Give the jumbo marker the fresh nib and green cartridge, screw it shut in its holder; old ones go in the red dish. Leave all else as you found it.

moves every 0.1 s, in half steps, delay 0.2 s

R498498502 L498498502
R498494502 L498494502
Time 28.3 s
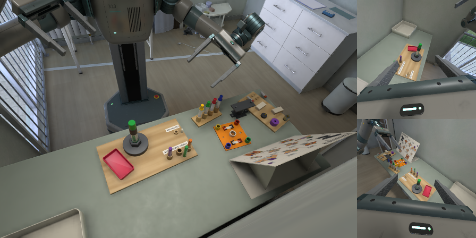C553 R431597392575556466459500409128e326622404 L534626399430554452431467564128e592650490

R498486502e502490500 L498486502e497488496
R500472502e502476500 L500472502e498474498
R500456502e502460500 L500456502e498458498
R501442504e502448498 L500442502e499446496
R499432504e505440495 L498432502e499438492
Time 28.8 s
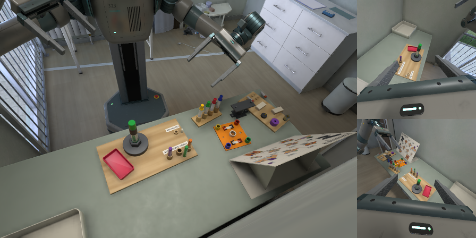C553 R431594392575556466459500409128e326619404 L534624399430554452431467564128e592647490

R498430502e505438495 L498430502e499436492
R498432502e506438497 L498432502e499438494
R498436502e504442497 L498436502e499440496
R501442504e502446500 L500442502e500444498
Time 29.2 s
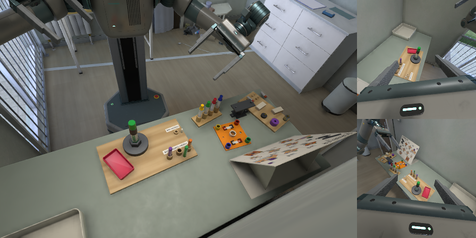C553 R431584392575556466459500409128e327608403 L534613399430554452431467564128e592636490

R501444504e502448500 L500444502e498446498
R500442502e502446500 L500442502e498444498
R498438502e502444500 L498438502e497442496
R498438502e502442500 L498436502e499440496
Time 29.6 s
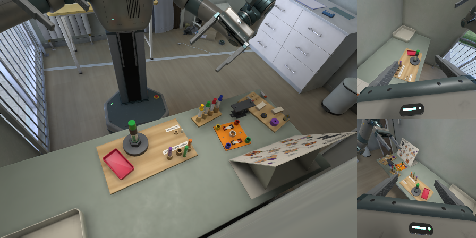C553 R431573392575556466459500409128e327599403 L534603399430554452431467564128e592627490

R498442502e500446500 L499440504e499444496
R498448502e500452500 L499446504e498450498
R498446502e502450500 L500446502e498448498
R501446504e500450500 L498446502e498448498
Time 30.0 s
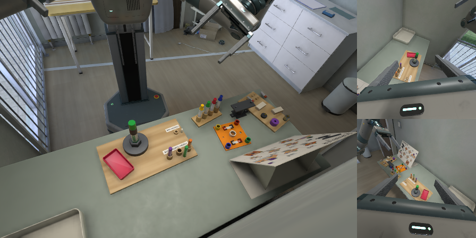C553 R431564392575556466459500409128e327590403 L534593399430554452431467564128e592618490

R501452504e498454502 L498452502e498450500
R499466504e496468503 L498466502e498464502
hold
R498492502
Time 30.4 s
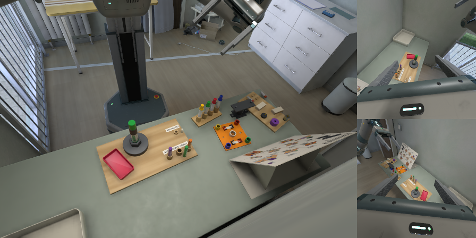C553 R431557392575556466459500409128e326582404 L534586399430554452431467564128e592610490

hold
hold
hold
hold
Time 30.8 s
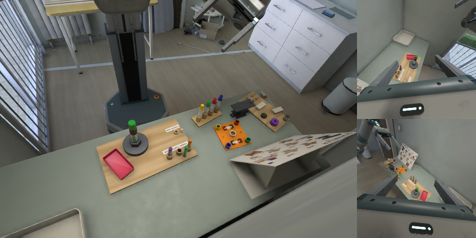C553 R431556392575556466459500409128e326581404 L534585399430554452431467564128e592609490

B501499501
B508496503
B520492507
B533487512
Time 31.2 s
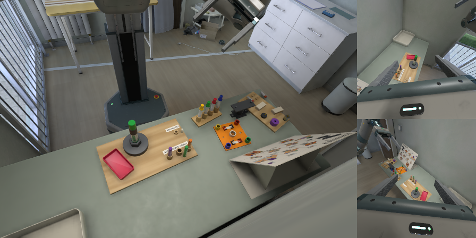C553 R432555392575556466459500409128e326581402 L534585399431553452430467564128e592609490

B543483516
B549480518
B550479518
B547480517
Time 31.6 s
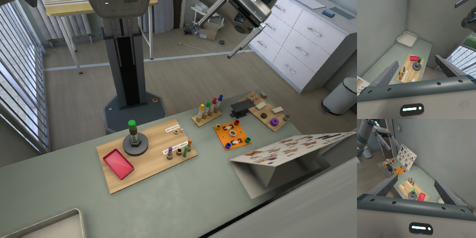C553 R437556373577556469463500407128e331582381 L539586385433554449428467560128e592609479

B540483515
B530488512
B518493507
hold
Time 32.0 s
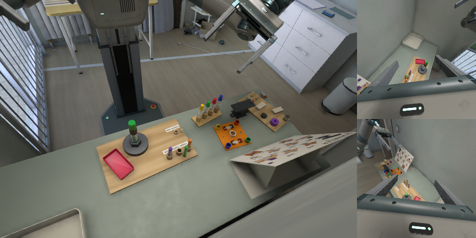C553 R441556354578556473467500406128e335581358 L543585370435554446425467557128e593609468

L501496510
hold
hold
hold
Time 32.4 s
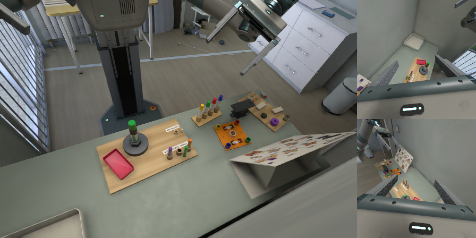C553 R442555355578556473467500405128e336581356 L544585371435553446425467557128e593609467

hold
hold
hold
hold
